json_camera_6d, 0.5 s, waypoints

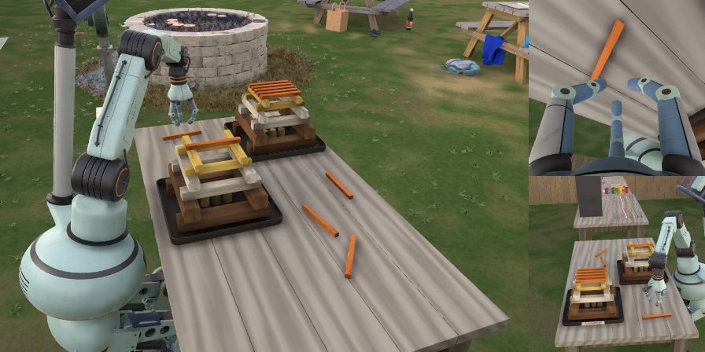R -320 -218 1661, 1 88 47, 41 43 -80, 36, tips 0 -26 146, 22 13 147, -23 13 147. Base. Camera 763, 2 -86 -52
{"arm": {"position": [-0.320, -0.218, 1.661], "rotation": [0.910, -0.201, 0.362, 0.414, 0.429, -0.803], "gripper": 0.036, "thumb": [0.000, -0.026, 0.146], "index": [0.022, 0.013, 0.147], "middle": [-0.023, 0.013, 0.147]}, "base": [0.000, 0.000, 0.000]}

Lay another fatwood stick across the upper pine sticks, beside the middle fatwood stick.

{"arm": {"position": [-0.330, -0.203, 1.700], "rotation": [0.908, -0.201, 0.367, 0.418, 0.429, -0.801], "gripper": 0.036, "thumb": [0.000, -0.026, 0.146], "index": [0.023, 0.013, 0.147], "middle": [-0.023, 0.013, 0.147]}, "base": [0.000, 0.000, 0.000]}
